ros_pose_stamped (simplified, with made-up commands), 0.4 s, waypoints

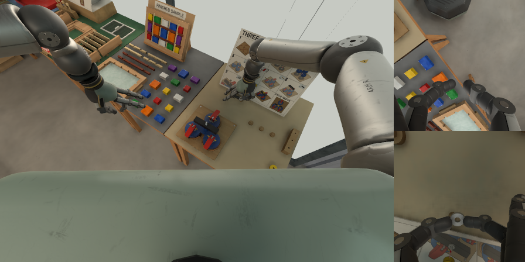R 635 -249 36, 0 0 -100, 23 97 0, 14, tips 0 -19 129, 23 87 141, 0 13 130, -23 84 142. L 446 311 222, 0 0 -100, -30 95 0, 10, tips 0 15 145, 23 -102 129, 0 -13 146, -23 -102 129. Base. Camera 118 0 720, 42 0 -91, -1 -100 0
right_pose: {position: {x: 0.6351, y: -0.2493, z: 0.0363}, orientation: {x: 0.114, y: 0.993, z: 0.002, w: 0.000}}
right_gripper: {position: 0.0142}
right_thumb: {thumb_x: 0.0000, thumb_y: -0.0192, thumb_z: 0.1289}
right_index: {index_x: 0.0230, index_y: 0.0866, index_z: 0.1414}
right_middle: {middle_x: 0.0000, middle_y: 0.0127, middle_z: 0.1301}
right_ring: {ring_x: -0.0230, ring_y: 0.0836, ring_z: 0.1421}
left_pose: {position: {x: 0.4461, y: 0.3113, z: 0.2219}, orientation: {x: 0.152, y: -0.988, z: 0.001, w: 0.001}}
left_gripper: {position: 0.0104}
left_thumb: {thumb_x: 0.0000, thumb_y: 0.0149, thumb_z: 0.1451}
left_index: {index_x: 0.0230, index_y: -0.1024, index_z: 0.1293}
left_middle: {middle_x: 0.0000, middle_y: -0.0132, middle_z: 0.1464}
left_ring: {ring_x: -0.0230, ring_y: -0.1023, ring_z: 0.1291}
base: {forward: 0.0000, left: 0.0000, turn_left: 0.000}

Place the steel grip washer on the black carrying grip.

right_pose: {position: {x: 0.5798, y: -0.1882, z: 0.0872}, orientation: {x: 0.042, y: 0.999, z: 0.001, w: 0.002}}
right_gripper: {position: 0.0000}
right_thumb: {thumb_x: 0.0000, thumb_y: -0.0164, thumb_z: 0.1269}
right_index: {index_x: 0.0230, index_y: 0.0912, index_z: 0.1379}
right_middle: {middle_x: 0.0000, middle_y: 0.0084, middle_z: 0.1280}
right_ring: {ring_x: -0.0230, ring_y: 0.0824, ring_z: 0.1428}
left_pose: {position: {x: 0.4458, y: 0.3118, z: 0.2221}, orientation: {x: 0.152, y: -0.988, z: 0.000, w: 0.001}}
left_gripper: {position: 0.0112}
left_thumb: {thumb_x: 0.0000, thumb_y: 0.0151, thumb_z: 0.1443}
left_index: {index_x: 0.0230, index_y: -0.1029, index_z: 0.1295}
left_ring: {ring_x: -0.0230, ring_y: -0.1024, ring_z: 0.1289}
base: {forward: -0.0002, left: 0.0000, turn_left: 0.000}
